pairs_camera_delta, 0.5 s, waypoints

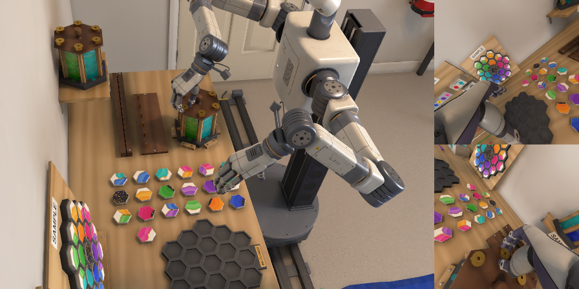R -109 -129 1499, -10 66 74, -82 37 -44, 18, tips 14 30 124, 24 64 125, 7 63 125, -10 42 57, -22 41 51. L 59 90 1130, -11 66 74, 97 -8 22, 96, tips 15 12 123, 21 -106 124, 4 -106 125, -13 -107 122, -28 -104 102. Base. Camera 1197, 11 -66 -74

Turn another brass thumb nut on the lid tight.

R: position x=-1 y=+0 z=+0 rotation rx=-6.8 ry=+41.7 rz=+46.5 grip=-15 thumb thumb_x=+3 thumb_y=+8 thumb_z=-1 index index_x=-1 index_y=-5 index_z=-2 middle middle_x=+0 middle_y=-4 middle_z=-1 ring ring_x=+0 ring_y=+0 ring_z=+0 little little_x=+1 little_y=+0 little_z=+0 | L: position x=+0 y=+0 z=+0 | base forward=+0 left=+0 turn_left=+0.0
